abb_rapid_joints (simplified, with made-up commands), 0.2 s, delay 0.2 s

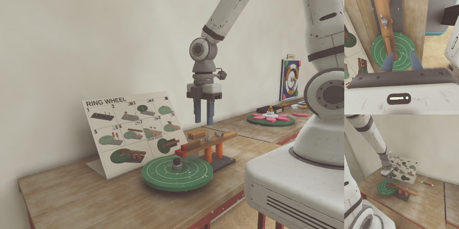R joints -20 7 136 0 37 104, 376 117 201, -1 0 -100, -100 -10 0, 40. Torso joints 534. Base. Camera -136 612 370, 80 -57 -20, -59 -81 -3
MoveAbsJ [-20.1,6.8,136.3,0.4,37.1,104.3], v10, fine, tool0;
g_MoveTo 40.1;
Set_torso [534.4];
Set_base [0.0,0.0,0.0];

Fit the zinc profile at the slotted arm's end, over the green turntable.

Stop;
